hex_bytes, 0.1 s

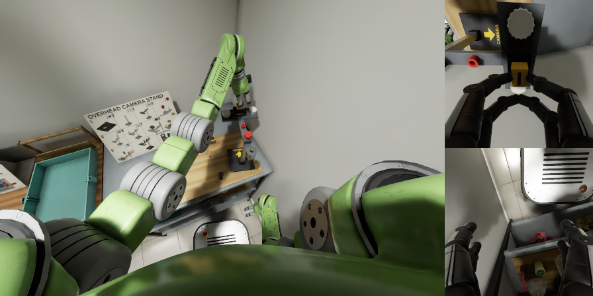R 223 1012 145, 0 100 0, -99 0 -13, 126, tips 18 -74 147, 18 74 147, -18 74 147, -18 -74 147. L 101 487 543, 29 96 7, -15 -3 99, 18, tips 19 17 145, 18 -17 146, -18 -5 141, -18 5 141. Base. Head -7 59. Camera 1659, 0 86 52, 100 0 0

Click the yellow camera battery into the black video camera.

8008008008008008000008008008008008008008008008008008008008047FA816800800800FA6800800800800800800800800800800800800800800800800800
